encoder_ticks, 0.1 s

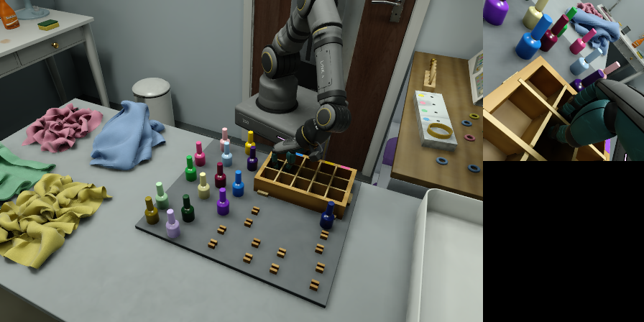R joints -68 28 -18 108 -22 69 140, 335 220 825, 2 2 -100, 24 -97 -2, 1, tips 13 32 105, 18 46 105, 4 47 105. Torso joints 472. Base. Camera 948 589 1439, -59 -50 -64, -65 76 1
1269,2367,1849,3278,1800,2830,3644,1,13,32,105,18,46,105,4,47,105,472,0,0,2048

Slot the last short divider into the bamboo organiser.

1269,2359,1848,3278,1799,2838,3640,4,13,32,105,18,47,105,4,49,105,472,0,0,2048
